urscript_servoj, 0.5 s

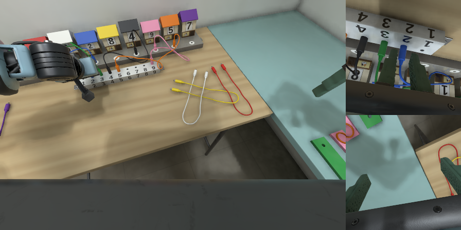R joints 115 77 -62 120 96 -105 38, 428 -391 185, 8 1 -100, -7 100 1, 110. L joints 137 52 -120 114 46 -67 96, 601 306 59, 61 20 -77, -31 95 0, 20. Torso joints 299. Base. Head 0 60. Camera 214 0 442, 50 0 -87, 0 -100 0
servoj([2.0105, 1.3525, -1.0741, 2.0940, 1.6750, -1.8242, 0.6710]) # right
rq_move(0) # right
servoj([2.3981, 0.9034, -2.1025, 1.9934, 0.8058, -1.1612, 1.6709]) # left
rq_move(209) # left
set_torso([0.299])
set_base([0.000, 0.000, 0.0000])
set_head([0.0012, 1.0517])

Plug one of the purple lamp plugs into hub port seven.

servoj([2.0114, 1.3511, -1.0737, 2.0939, 1.6751, -1.8256, 0.6723]) # right
servoj([2.6080, 1.0379, -2.0494, 2.1801, 1.0561, -1.2471, 1.4592]) # left
set_head([-0.0017, 1.0507])
